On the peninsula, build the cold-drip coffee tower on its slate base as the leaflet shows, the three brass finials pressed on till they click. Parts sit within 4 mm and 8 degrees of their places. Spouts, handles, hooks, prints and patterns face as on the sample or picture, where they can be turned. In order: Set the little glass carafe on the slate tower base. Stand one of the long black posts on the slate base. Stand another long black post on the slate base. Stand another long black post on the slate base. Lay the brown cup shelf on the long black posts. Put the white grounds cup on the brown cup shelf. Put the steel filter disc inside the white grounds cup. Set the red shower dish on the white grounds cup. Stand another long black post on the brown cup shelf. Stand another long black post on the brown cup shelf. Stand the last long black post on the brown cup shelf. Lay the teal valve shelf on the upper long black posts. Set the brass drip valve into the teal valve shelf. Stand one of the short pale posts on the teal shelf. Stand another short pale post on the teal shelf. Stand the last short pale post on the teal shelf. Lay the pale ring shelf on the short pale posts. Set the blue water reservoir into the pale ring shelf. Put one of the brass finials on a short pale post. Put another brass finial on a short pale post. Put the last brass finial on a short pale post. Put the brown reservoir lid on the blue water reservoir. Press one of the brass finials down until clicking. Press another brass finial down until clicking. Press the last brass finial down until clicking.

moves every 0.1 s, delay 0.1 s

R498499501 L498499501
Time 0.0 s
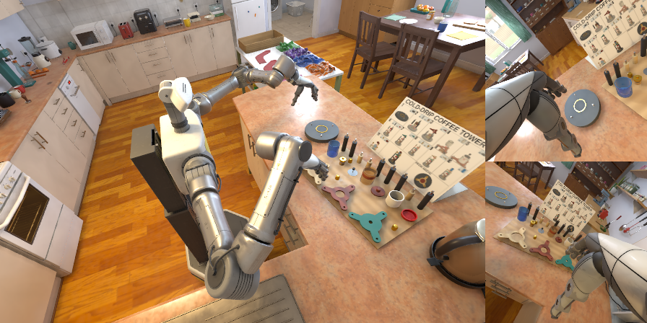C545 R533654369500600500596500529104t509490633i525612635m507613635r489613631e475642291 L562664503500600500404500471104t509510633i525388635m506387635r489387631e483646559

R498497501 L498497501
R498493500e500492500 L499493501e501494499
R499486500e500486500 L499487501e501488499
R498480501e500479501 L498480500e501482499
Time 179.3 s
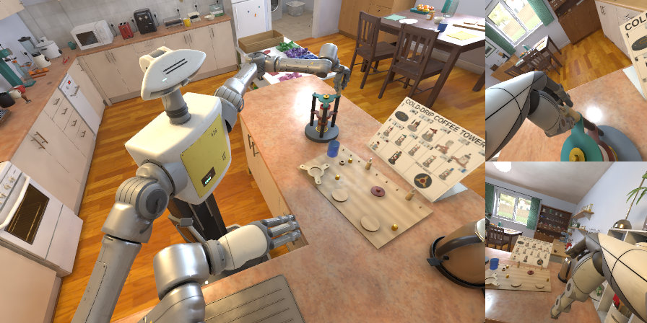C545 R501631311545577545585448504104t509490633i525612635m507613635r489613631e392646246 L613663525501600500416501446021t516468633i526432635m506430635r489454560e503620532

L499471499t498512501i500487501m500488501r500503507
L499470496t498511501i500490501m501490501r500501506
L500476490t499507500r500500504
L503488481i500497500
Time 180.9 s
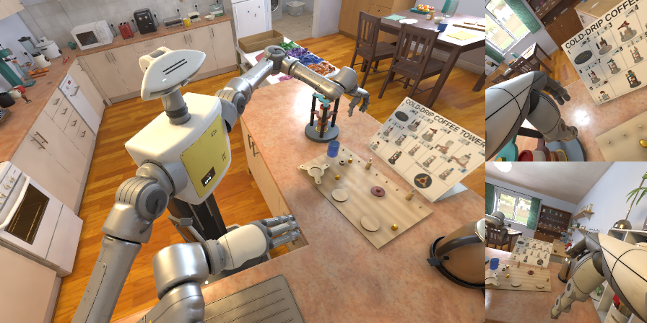C545 R501631311545577545585448504104t509490633i525612635m507613635r489613631e392646246 L623676480500600500411500455055t513485634i525414636m507414636r489457571e525613521

L510531452500504500500
L509531453500504500500
L508532455499503499500
L508533457499503499500
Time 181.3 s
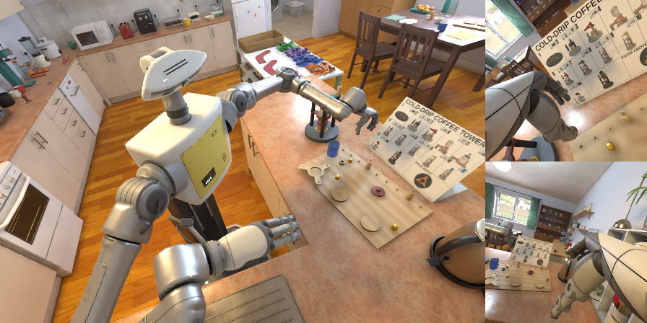C545 R501631311545577545585448504104t509490633i525612635m507613635r489613631e392645246 L628690459500600501408500460055t513485634i525414636m507414636r489457571e536635511

L508532459500503500500
L507529463500503500500
L506525470
L503519480
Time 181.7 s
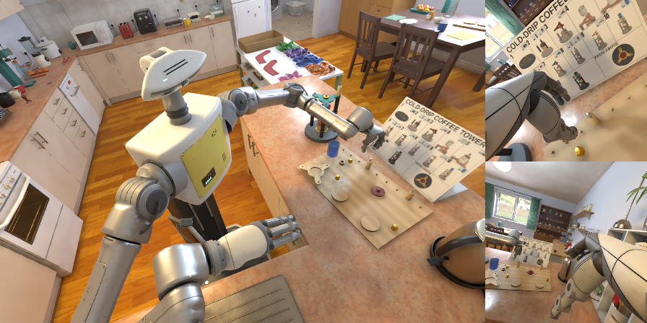C545 R501631311545577545585448504104t509490633i525612635m507613635r489613631e392645246 L632704443499600500407499463055t513485634i525414636m507414636r489457571e544649498

L501513488
L500506495
hold
hold
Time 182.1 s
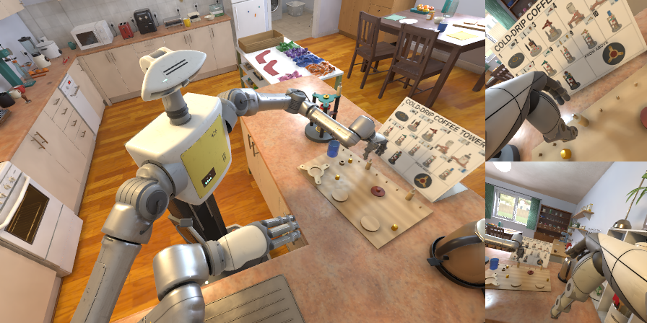C545 R501631311545577546585448504104t509490633i525612635m507613635r489613631e392645246 L633709438500600500407500463055t513485634i525414636m507414636r489457571e545655493

L499499500500501500500
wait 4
L499499501
hold
L499499501
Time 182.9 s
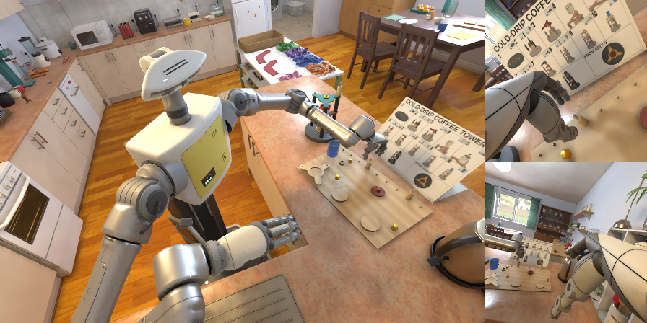C545 R501631311545577546585448504104t509490633i525612635m507613635r489613631e392646246 L633709438500600500407500464055t513485634i525414636m507414636r489457571e545655493

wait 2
L499508500t500498500i500502500m500502500
L498516500t501495501i500505500m500506500
L498521500t501492501i500509500m500509500e498508496
L498520501t502490500i500511500m500511500
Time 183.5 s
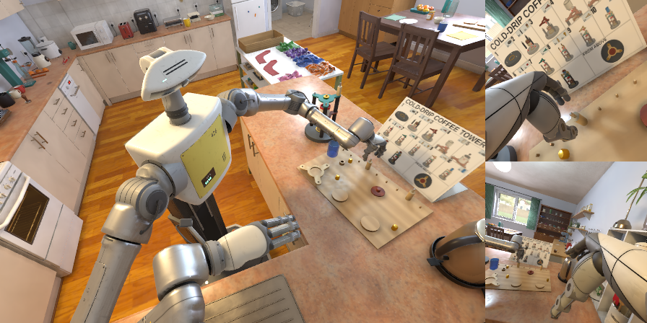C545 R501631311545577546585448504104t509490633i525612635m507613635r489613631e392646246 L633712438499600500407500464051t513483634i525416636m507416636r489457571e545657492

L498518500t502489500i500511500m500511500
L498516500t502489500i500511500m500511500
L499511501t502490500i500506500m500506500
L499507501t501496500i500506500m500506500
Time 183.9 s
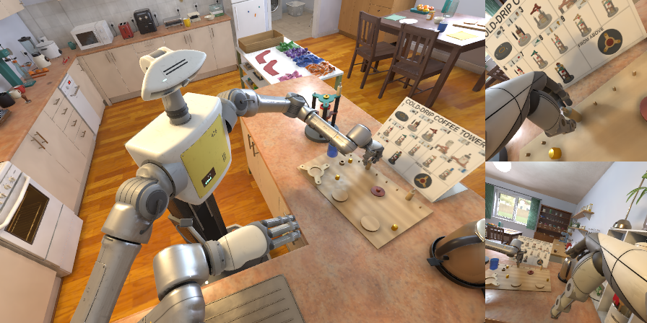C545 R501631311545577546585448504104t509490633i525612635m507613635r489613631e392645246 L632720438500600500407500464025t515470635i526429636m507430636r489457571e544660491

Lt501496500
Lt501488496i499508498m499507497r500500499
Lt503474490i498513495m499512494r500500497
L499499500t503472488i497514494m499512493
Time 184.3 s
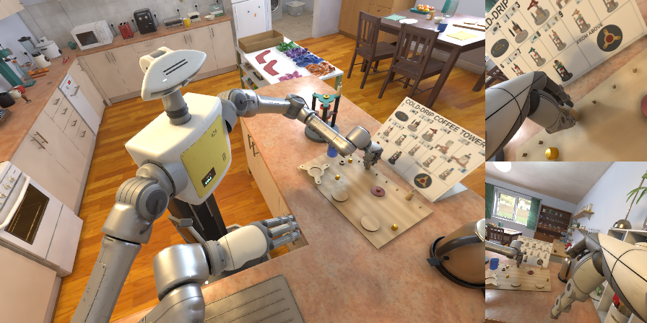C545 R501631311545577546585448504104t509490633i525612635m507613635r489613631e392645246 L632723438500600500407500464015t516466635i526434636m507434636r489457571e543661490

Lt502479491i498512495m500509495r500500497
Lt502479492i498513495r500500497
L499498500t503471487i497518493m499514493r500500497
L499492500t503468486i496519493m499515493r500500497
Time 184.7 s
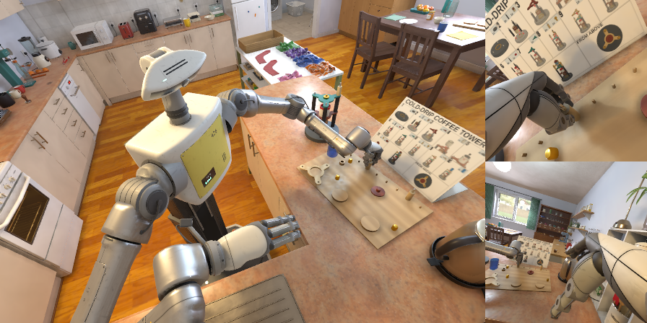C545 R501631311545577546585448504104t509490633i525612635m507613635r489613631e392645246 L632723438500600500407500464013t516463633i526434635m507435634r489457567e543661490

L499485501t503467485i496520493m499517493r500499497
L497476505t503467485i496521492r500499497
L493469510500499500500t503468486i497520492m499516493r500499497
L488464520500498500500t502473489i497516494m499513494e495477522
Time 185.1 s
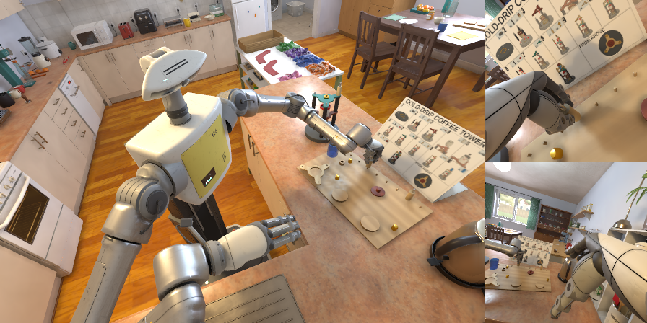C545 R501631311545577546585448504104t509490633i525612635m507613635r489613631e392645246 L632717439500600500407500464012t516463633i526434636m507436635r489456563e544658492

L484462529500497500500t501479492i498513495m500509495r500499498e491470529
L481462535499497500500t500485495i497510497m500506497
L480463537500496500500t500489497i498508497m500504498r500498499
L479464539500495500500t500490497
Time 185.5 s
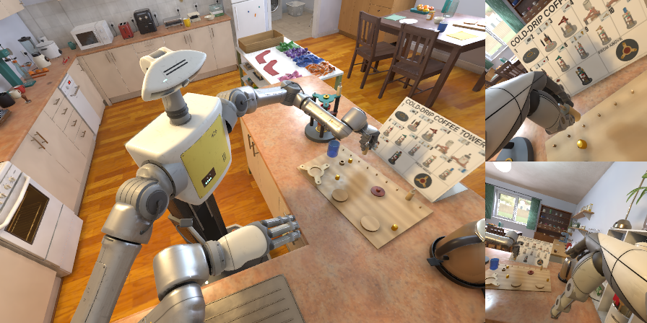C545 R501631311545577546585448504104t509490633i525612635m507613635r489613631e392646246 L626702449501600500408501461013t516464634i526434636m507436635r489455561e539647504

L479464540500495501500t500489497
L479465540500495501500t500484495i498510497m500506498
L479466539500495500500t501476491i497514495m500509496
Re502500500 L479469537500496500500t502474490i497515495m500510496e476443519
